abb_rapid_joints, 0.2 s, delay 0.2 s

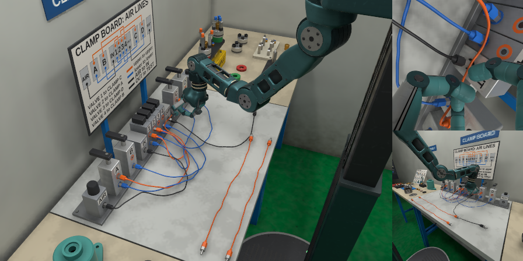R joints 23 27 74 5 -111 -26, 561 -131 77, 54 18 -82, 84 -2 54, 22, tips 0 12 122, 20 11 136, -20 11 136. Torso joints 792. Base. Camera 29 923 973, 31 -71 -64, -92 -40 0
MoveAbsJ [22.7,27.4,73.6,5.5,-111.2,-26.5], vmax, fine, tool0;
g_MoveTo 22.2;
Set_thumb [0.0,12.5,121.8];
Set_index [19.7,11.4,136.1];
Set_middle [-19.8,11.4,136.2];
Set_torso [792.4];
Set_base [0.0,0.0,0.0];

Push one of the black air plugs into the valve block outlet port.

g_MoveTo 32.6;
Set_thumb [0.0,29.5,105.4];
Set_index [19.6,11.1,135.9];
Set_middle [-19.6,11.3,136.0];
Set_base [-0.1,0.0,0.0];
